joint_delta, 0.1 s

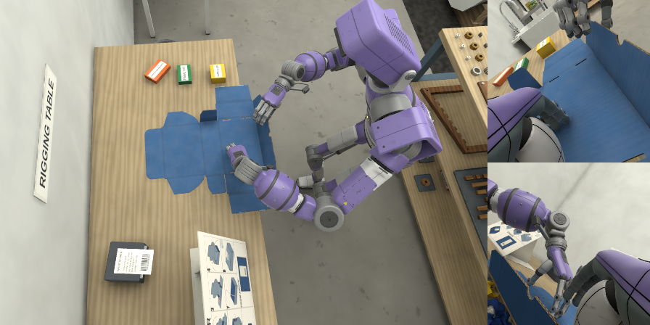R joints 17 30 -10 135 57 -41 -25, 417 -57 936, 44 49 -75, 51 55 66, 48, tips 16 12 125, 21 75 125, 4 75 125, -12 76 122. L joints 72 32 -43 89 78 -76 -44, 524 85 876, 2 -2 -100, -17 98 -2, 94, tips 16 8 124, 21 -101 125, 2 -102 125, -12 -102 122. Torso joints 424. Base. Camera 647 597 2108, -10 -38 -92, -99 12 6

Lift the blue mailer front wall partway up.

R611481472448461403558481t497512499i500500500m500499500r500500500 L495495493485496501490496t498496501m501500501r500500500
